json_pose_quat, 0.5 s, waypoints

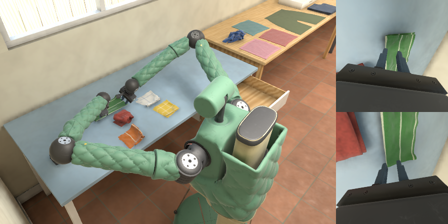R 804 -49 857, 50 -5 -86, 86 6 50, 26. L 834 148 857, 48 -9 -87, 83 -28 48, 26. Base. Camera -353 895 2031, 48 -58 -66, -78 -63 -1
{"right": {"position": [0.804, -0.049, 0.857], "rotation": [0.205, 0.665, 0.700, 0.161], "gripper": 0.026}, "left": {"position": [0.834, 0.148, 0.857], "rotation": [0.184, 0.781, 0.572, 0.170], "gripper": 0.026}, "base": [0.000, 0.000, 0.000]}

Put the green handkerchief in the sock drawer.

{"right": {"position": [0.808, -0.052, 0.876], "rotation": [0.172, 0.542, 0.817, 0.095], "gripper": 0.032}, "left": {"position": [0.862, 0.153, 0.876], "rotation": [0.105, 0.882, 0.444, 0.121], "gripper": 0.032}}
